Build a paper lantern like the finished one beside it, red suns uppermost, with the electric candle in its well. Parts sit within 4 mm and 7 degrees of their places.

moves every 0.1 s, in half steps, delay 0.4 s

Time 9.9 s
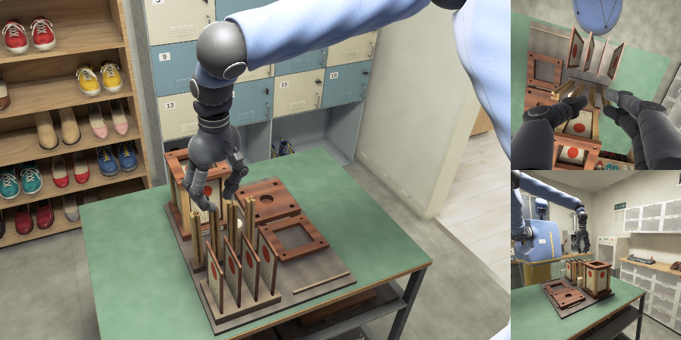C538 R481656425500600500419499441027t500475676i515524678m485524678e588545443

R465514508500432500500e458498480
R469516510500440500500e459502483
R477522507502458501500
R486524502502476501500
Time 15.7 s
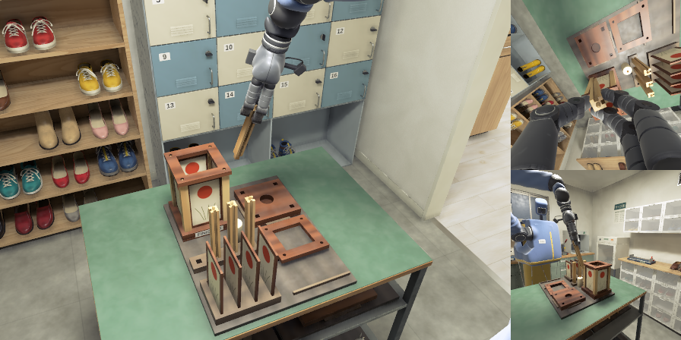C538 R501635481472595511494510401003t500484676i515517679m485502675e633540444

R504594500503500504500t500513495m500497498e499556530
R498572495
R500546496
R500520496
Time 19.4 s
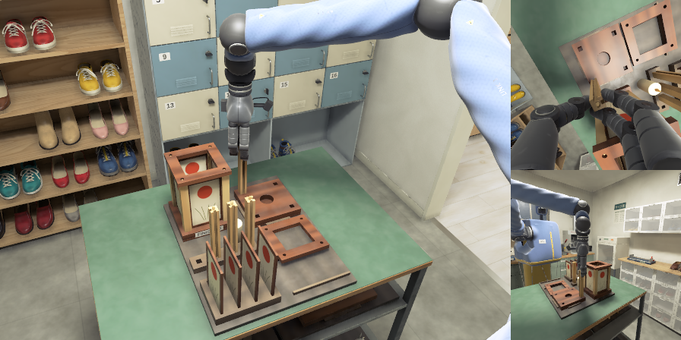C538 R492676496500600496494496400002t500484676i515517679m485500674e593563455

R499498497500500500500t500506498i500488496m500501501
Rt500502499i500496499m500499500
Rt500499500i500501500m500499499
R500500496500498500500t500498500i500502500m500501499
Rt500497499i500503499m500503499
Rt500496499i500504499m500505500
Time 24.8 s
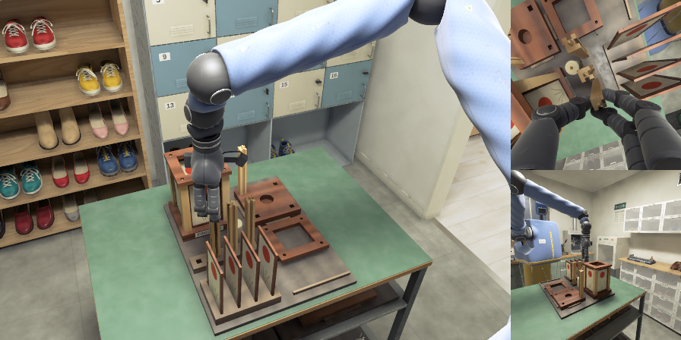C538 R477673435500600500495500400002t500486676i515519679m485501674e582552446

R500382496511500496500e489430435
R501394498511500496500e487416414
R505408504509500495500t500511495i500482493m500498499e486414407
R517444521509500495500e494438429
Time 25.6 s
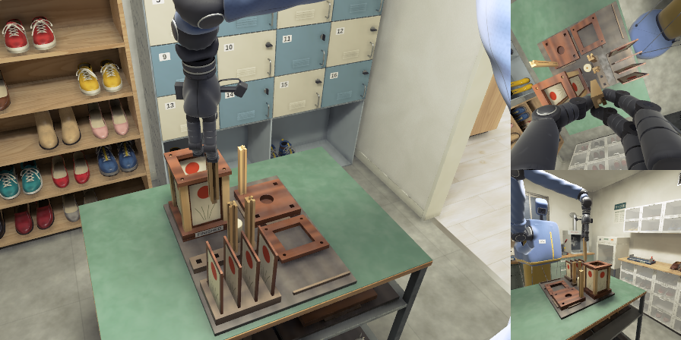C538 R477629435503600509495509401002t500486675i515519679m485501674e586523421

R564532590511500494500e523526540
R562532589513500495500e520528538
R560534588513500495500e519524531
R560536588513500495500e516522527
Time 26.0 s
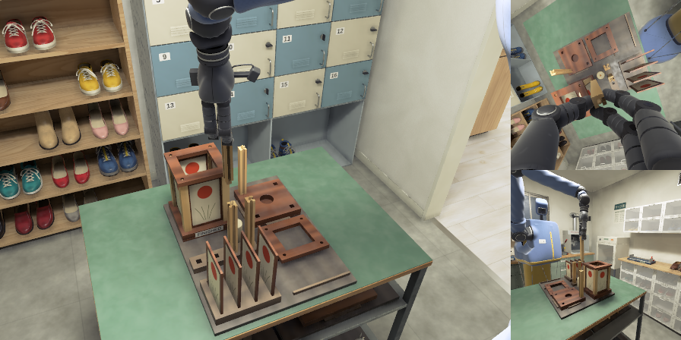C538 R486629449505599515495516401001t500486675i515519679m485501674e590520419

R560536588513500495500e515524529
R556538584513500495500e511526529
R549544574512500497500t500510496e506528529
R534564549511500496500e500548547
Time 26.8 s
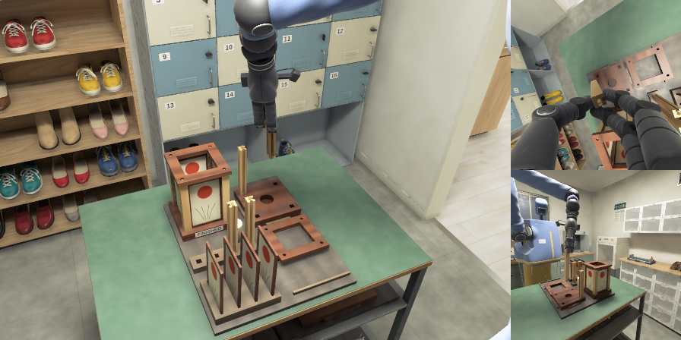C538 R511646489511594531496531405001t500486675i515519679m485501674e602528432

R498546495
R500520496
hold
R500496496
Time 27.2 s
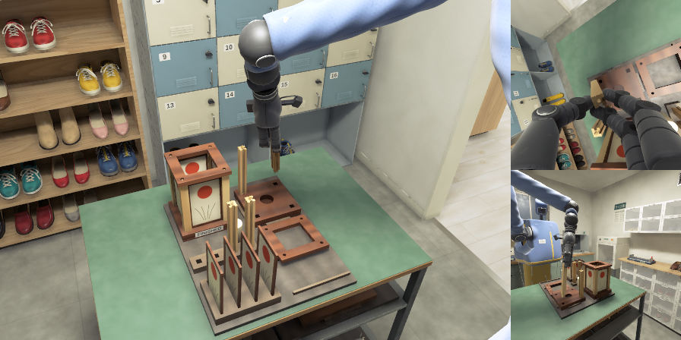C538 R513665493513593535497536407001t500486676i515519679m485501674e601540442

Ri500481492
hold
hold
R503504493
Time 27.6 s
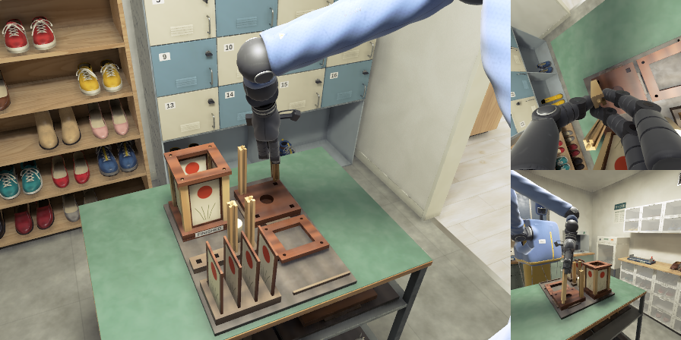C538 R513672493513593535497536407001t500486676i515519679m485501674e599543444

R505510489
R501508489
R495504491
R493504492
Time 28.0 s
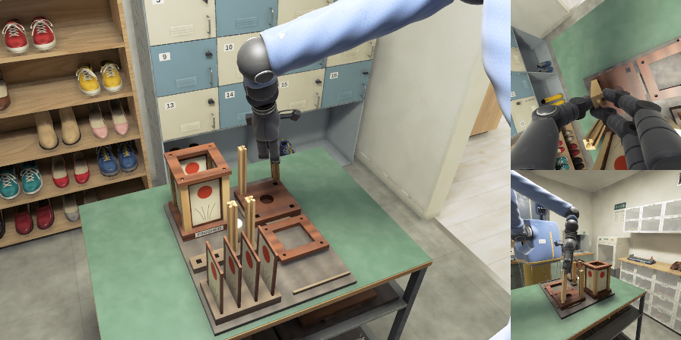C538 R513672492513593535497536407001t500486676i515519679m485501674e599543444

R493504492
R493504492
R493504490e484506501
R500502491497500501500e492506503
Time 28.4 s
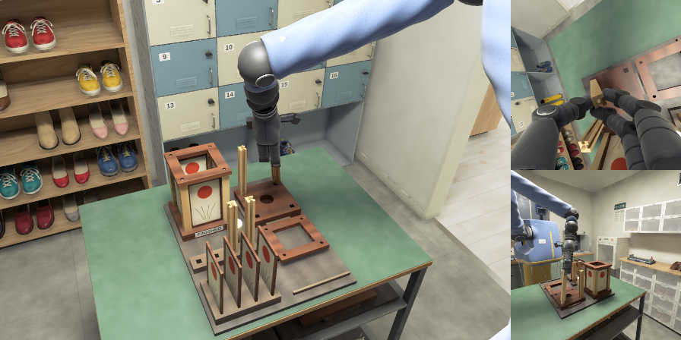C538 R513674491513593535497536407001t500486676i515519679m485500674e599544445

R504500495495500502500e505512509
R508496511485500504500e525532527
R509492528478498505500e538550542
R513492544472498507500e534552540
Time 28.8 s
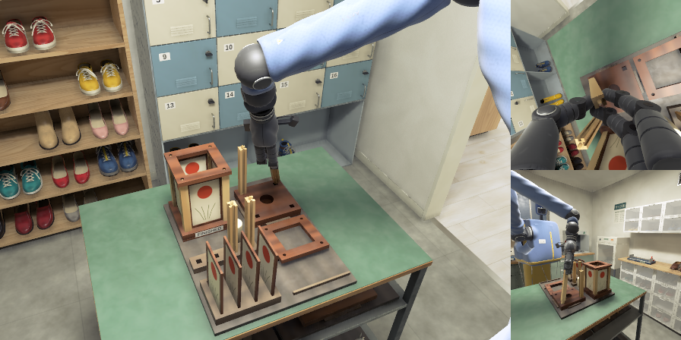C538 R512675489513593535496536407001t500486676i515519679m485501674e597544444

R514494551469500505500
R511496547469500505500
R508498544473500505500
R509502542475500506500
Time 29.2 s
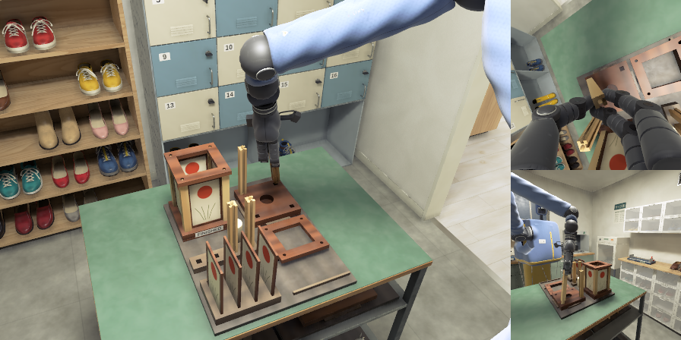C538 R513674492511596526496527404001t500486676i515519679m485500674e604548449

R507506537478498505500
R506510520488496503500t500509497
R502510505496496500500
R501504498500496500500
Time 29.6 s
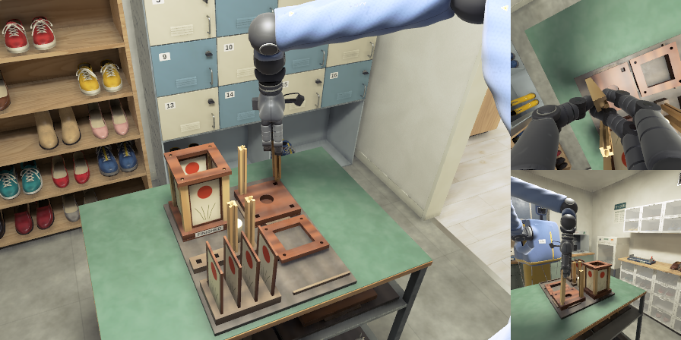C538 R515673502507600505496505400001t500486676i515519679m485500673e607555453

hold
hold
R498488495503500499500
R498478490505500498500
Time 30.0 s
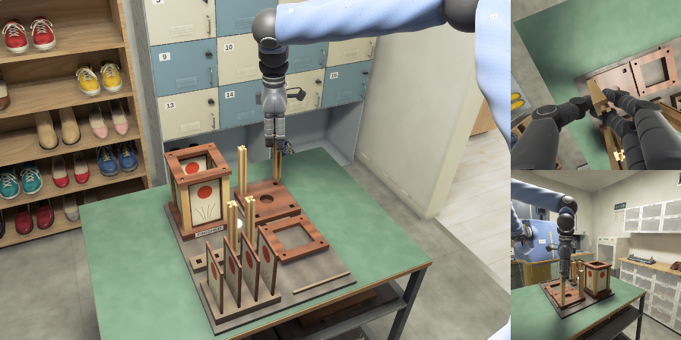C538 R517675507505600494498494400002t500485676i515518678m485500673e605560456

R494480480512500497500
R492492470518500495500
R492502465522502495500
R492504465525502494500t500512495
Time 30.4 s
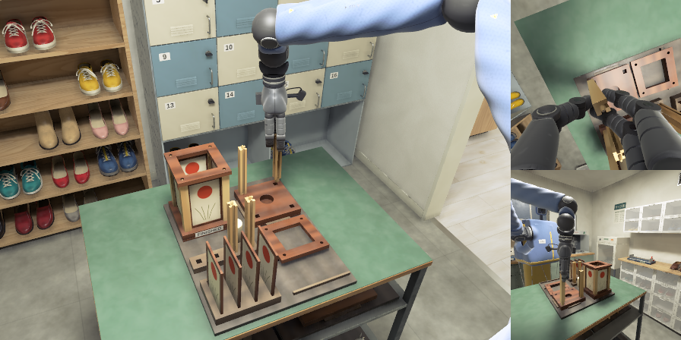C538 R517675507505600495499495400002t500485676i515518678m485500673e606559455

R492504465525500494500
R491506463522500495500e471486486
R492506465518500495500
R493504468512500497500
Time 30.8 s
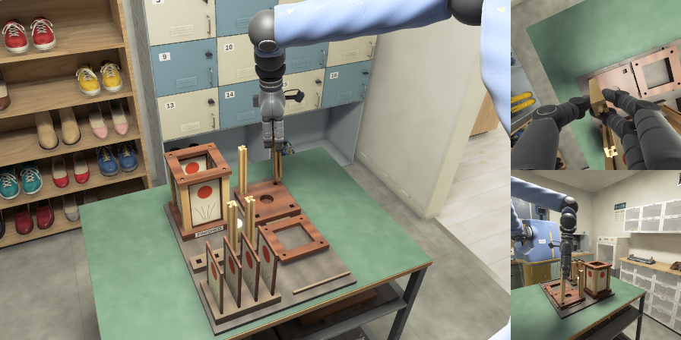C538 R515673503508599507499507400002t500485677i515518678m485500673e607555453

R496502480507500499500
hold
hold
hold
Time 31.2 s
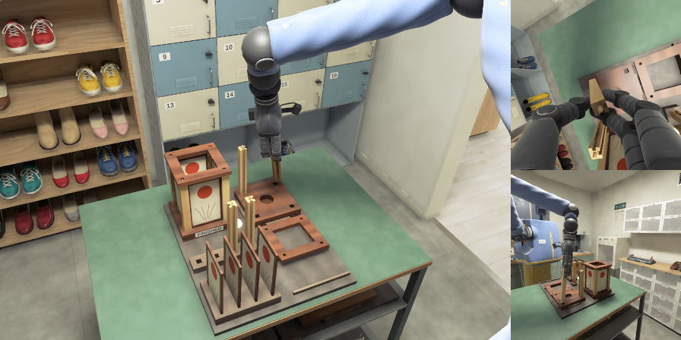C538 R514675496512597523499523403002t500485677i515518678m485500673e603551450

R498496495507500499500
R497496492513498500500
R498504490
R499512493
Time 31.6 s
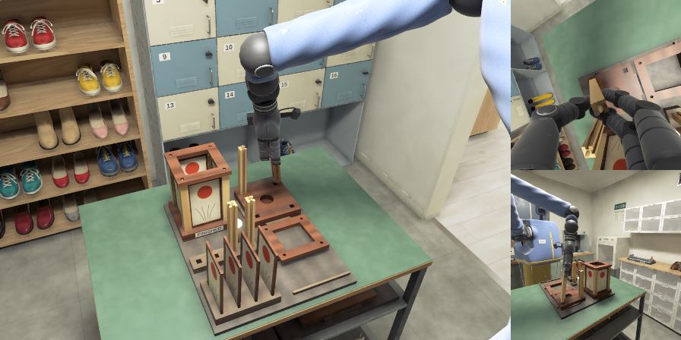C538 R514675494512596526499526404002t500485677i515518678m485500673e603550450

R498514495
R496506494
R493500490502500501500
R490500489
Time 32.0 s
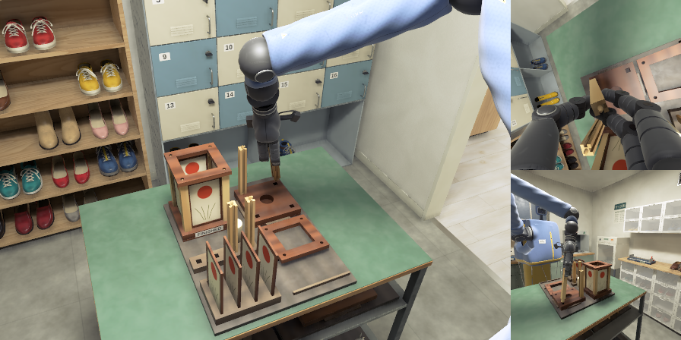C538 R513675493512594532500532405002t500485677i515518678m485500673e602549449

R490502489
R492500489
R500500491497500501500
R505498494495500502500
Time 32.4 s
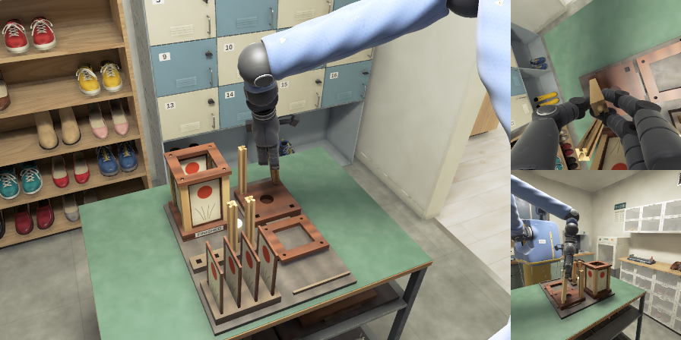C538 R513678493512594532500532405002t500485677i515518678m485500673e601551449

R509494509487500505500
R512490526477500507500
R515492538472500509500e527526522
R515494543472500509500e521530521
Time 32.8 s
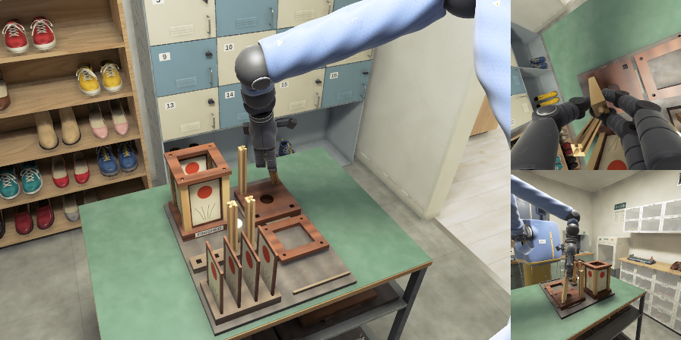C538 R511679491512594531500532405002t500485677i515518678m485500673e600551450

R512494541472500509500
R511498538472500509500
R512502536474500508500
R512506532480498506500
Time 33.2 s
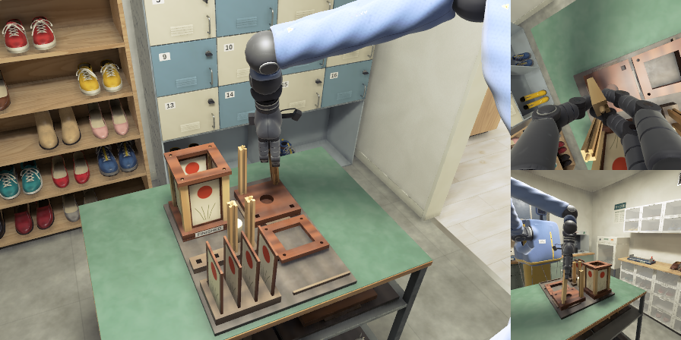C538 R514678496507598517499518402002t500485676i515518678m485500673e607554453

R507506519489496504500
R501506503497496501500
hold
R500500496
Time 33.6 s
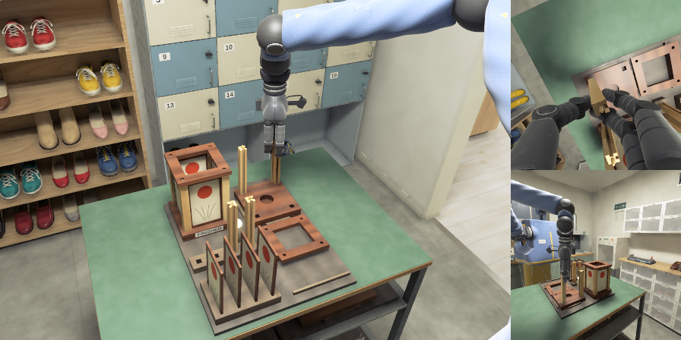C538 R516678505502600496498496400002t500485676i515518678m485500673e610560457

hold
hold
R499500497500498500500t500509497i500487495
Rt500503499i500495499
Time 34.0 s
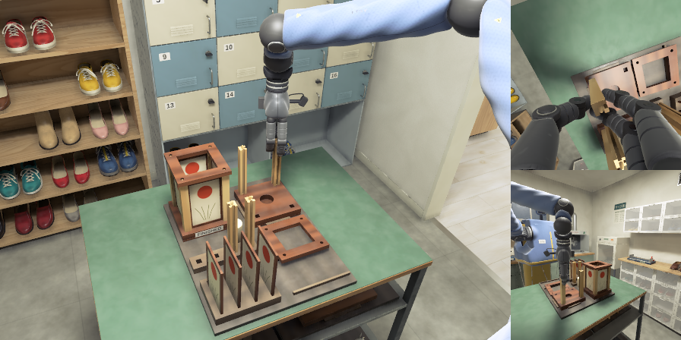C538 R517679507500600491501491400002t500485676i515518678m485500673e610563458

Rt500499500i500501500m500501500
Rt500498500i500502500m500502500
Rt500497500i500503500m500504501
Rt500496500i500503500m500505501
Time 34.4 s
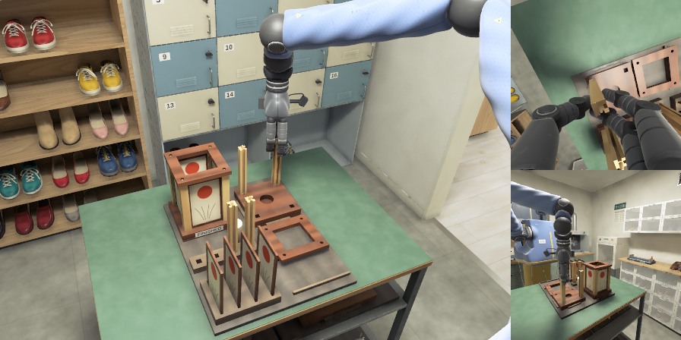C538 R517679507500600491502491400002t500485677i515518678m485500673e610563458

Rt500491500i500508500m500517503
Rt500493500i500505500m500518503
Ri500501500m500516503
R499494497
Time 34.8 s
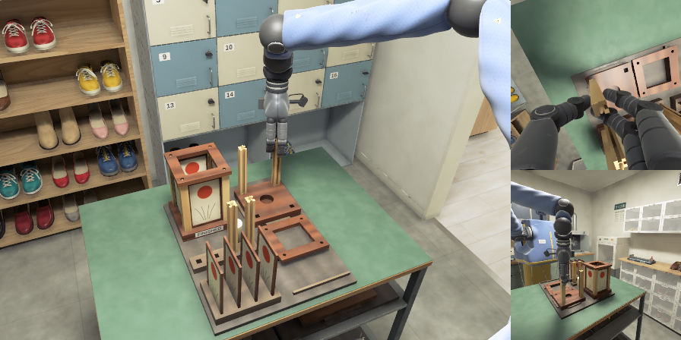C538 R517680507500600491502491400008t500482677i515521678m485502674e610563458

R499476497m500505501
R500454496
R499432488
R494422480e482464478
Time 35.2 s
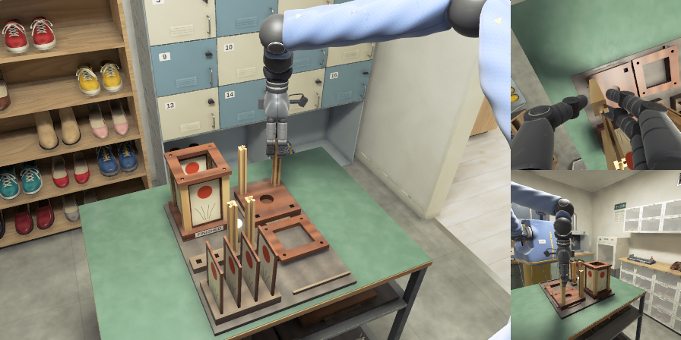C538 R517680507500600491502491400026t500474677i515526678m485520677e610563458

R482430458503500499500e482464478
R470448433503502499500e484472482
R460470411503504499500
R454486396504504500500
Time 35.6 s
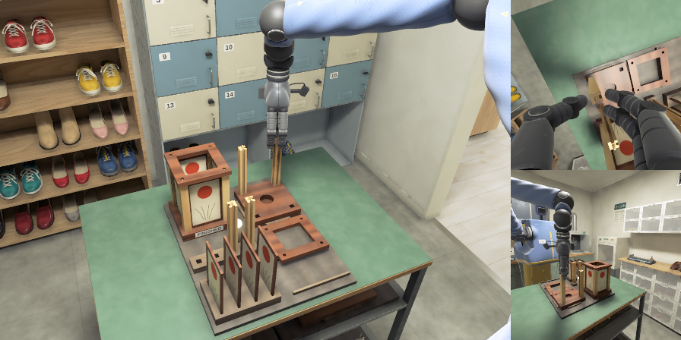C538 R517669506500600491502491400028t500474677i515525678m485524678e611559456

R452498391504504500500
R451502388503504499500e473498496
R451504388502504501500e465496495
R449502388504504502500
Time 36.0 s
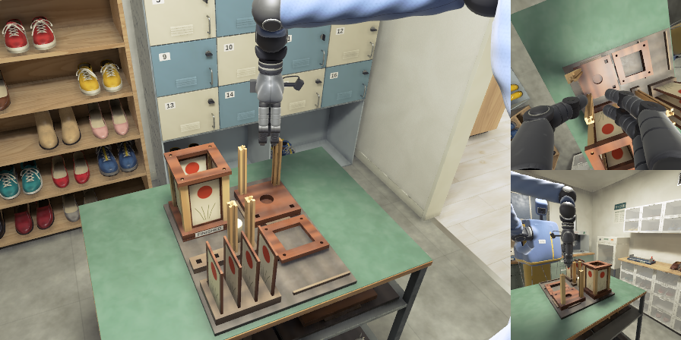C538 R510660491500600494500494400028t500474677i515525678m485524678e611551451

R451502388504504502500
R451504388
R455506399502502501500e447502491
R461510413e448502489
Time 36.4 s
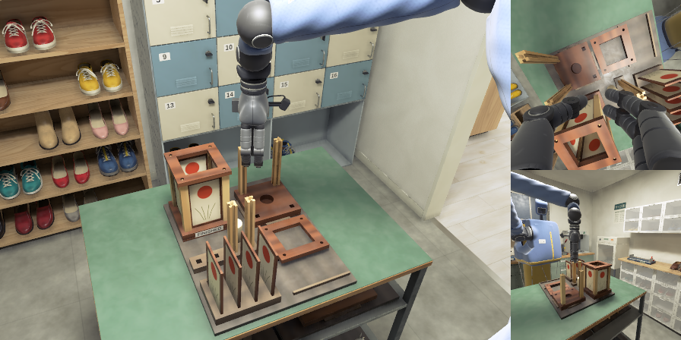C538 R500661468500600498497498400028t500474677i515525678m485524678e607549449

R475516440
R488520470
R496514489
hold
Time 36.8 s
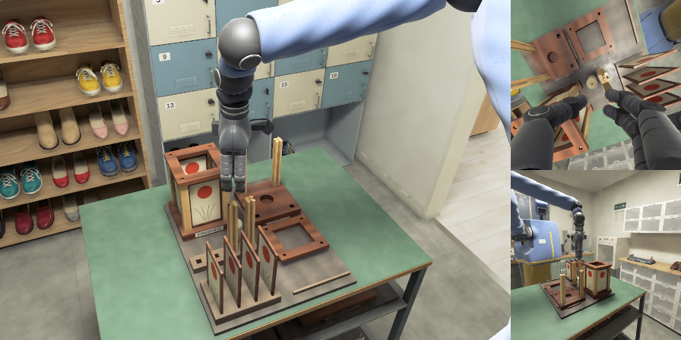C538 R490662445500600501495501400028t500474677i515525678m485524678e599548447

R502498496500500500500
hold
R499498497
hold
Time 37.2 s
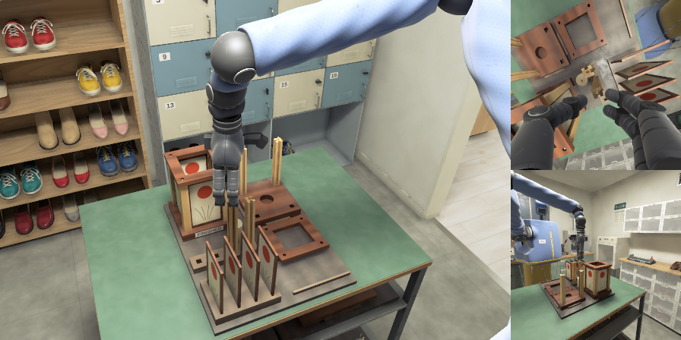C538 R487666440499600500495500400028t500474677i515525678m485524678e594549447

hold
R499500497
hold
hold
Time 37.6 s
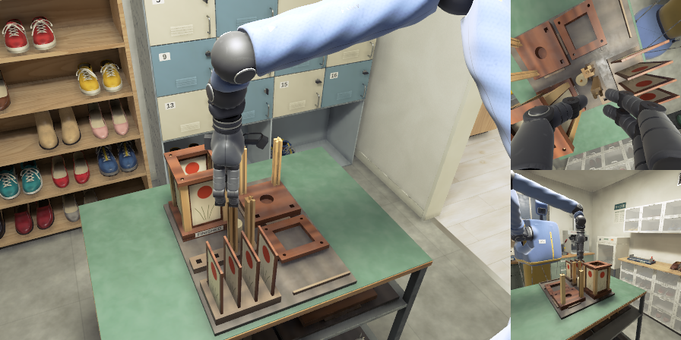C538 R487665439499600500495500400028t500474677i515525678m485524678e594549447

R501498498
hold
R501508498
R500526496
R500538496t500505500i500494500m500496501
R499542497
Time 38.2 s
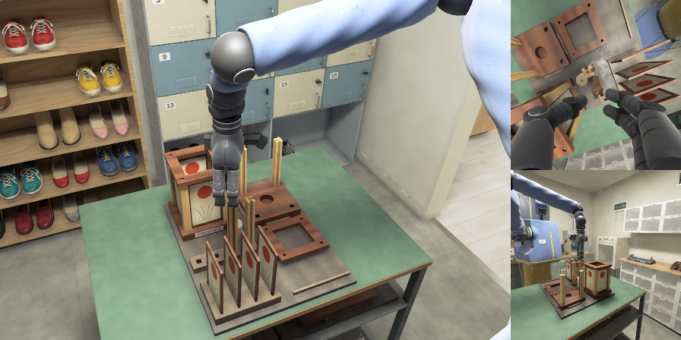C538 R487666440499600500495500400028t500474677i515525678m485524678e594549447

R501534498t500505500i500494500m500495500
R502526496t500505500i500494500m500494500
R501514498t500505500i500494500m500494500
Rt500501500i500499500m500494500
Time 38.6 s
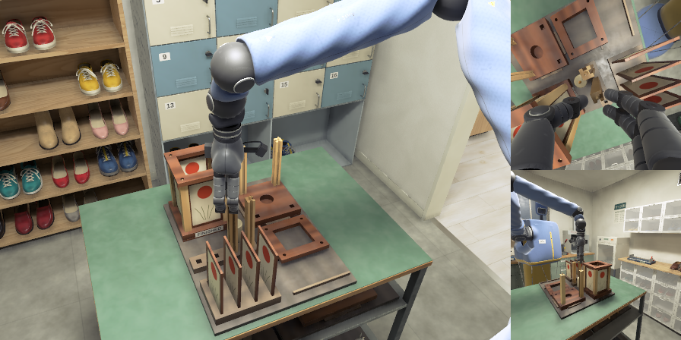C538 R487672440500600500495500400023t500477677i515522679m485522678e593552449

Rm500494499
Ri500499499m500494500
Rm500495500
Rm500495500
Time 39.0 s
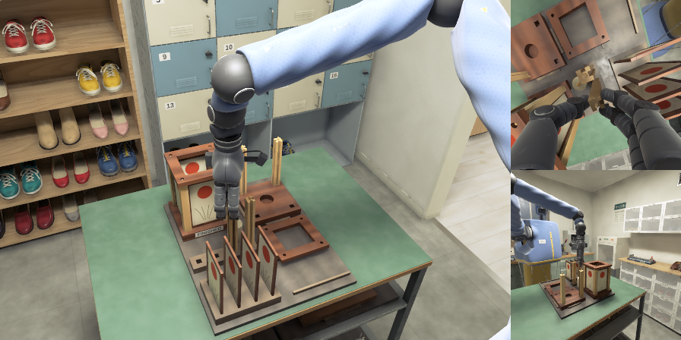C538 R487677440500600500495500400013t500481677i515517679m485516679e592556451

Rt500507498i500494498m500497498
Rt500513495i500490496m500494496
Rt500517493i500486495m500492495
Rt500514494
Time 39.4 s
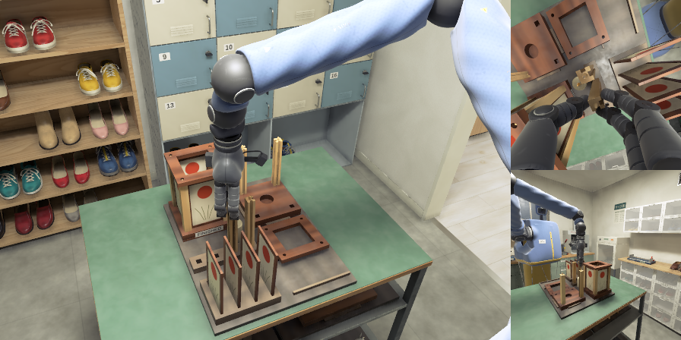C538 R487677440499600500495500400011t500480677i515518679m485509678e592556451

Ri500483494
hold
Rt500508496i500487495m500502501
R500496496
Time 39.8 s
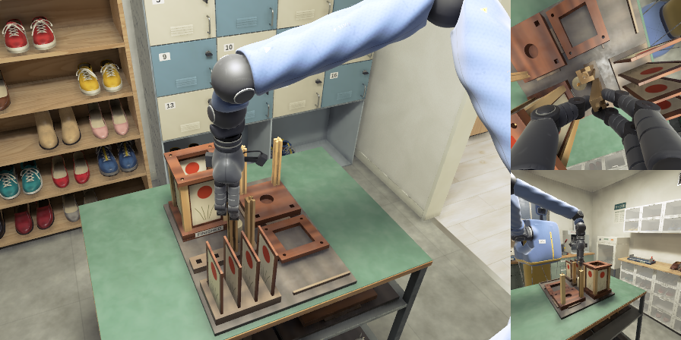C538 R487677440500600500495500400004t500485676i515518679m485503674e592556451

Re490498498
Rt500509497m500500501
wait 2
R499480497m500499499
R500458496
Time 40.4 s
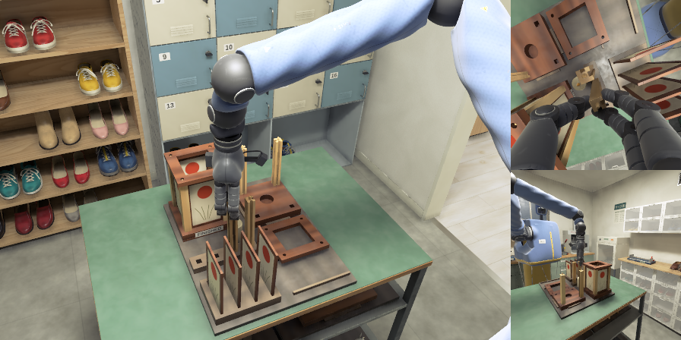C538 R487677440500600500494500400004t500484676i515518678m485504675e592555450

R500434496500504500500
R502420496501510498500e502464477
R499400497505522498500e496450465
R498388495510534498500e491446458
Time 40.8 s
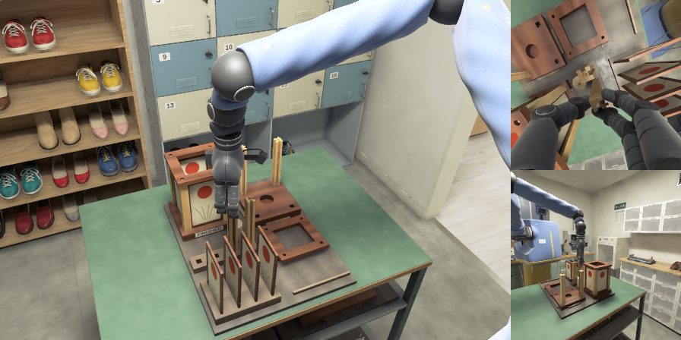C538 R487674440499600500495500400004t500484676i515518678m485503675e592554450

R499382493512546497500t500510496i500486495m500499499e486444454
R500386496513554495500t500512495i500485495m500497499e479442446
R500396496514552498500t500513494i500484494e477430432
R503412499513546500500m500497499e480422420
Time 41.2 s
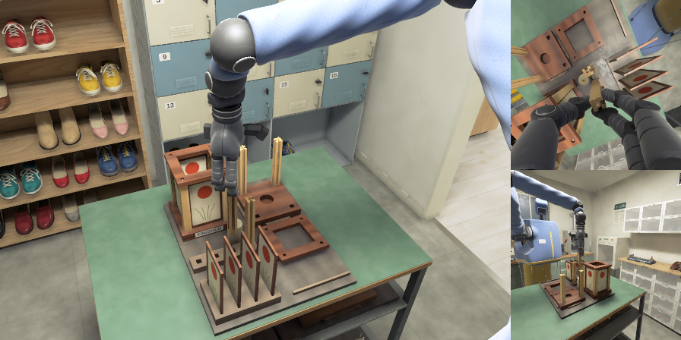C538 R487656439500600503483503402004t500484676i515518678m485503675e595545445

R514444507511536501500i500482494m500497499e492436432
R526480519509530500500i500482493e502458454
R542520533511536501500t500510496i500484494m500499500e509484485
R555550543514544504500t500508497i500485494m500501500e517510515
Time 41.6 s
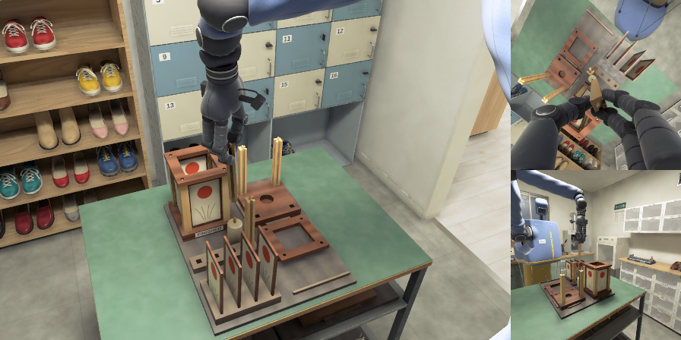C538 R487633439504599512448512415003t500485676i515518679m485502675e594531433

R567566549517552506500e524528538
R571570551519556507500t500510496i500484493m500499499e525536545
R571570551521556508500t500512495i500482493m500498499e523538546
R571572551520556509500t500513495m500497499e521540545
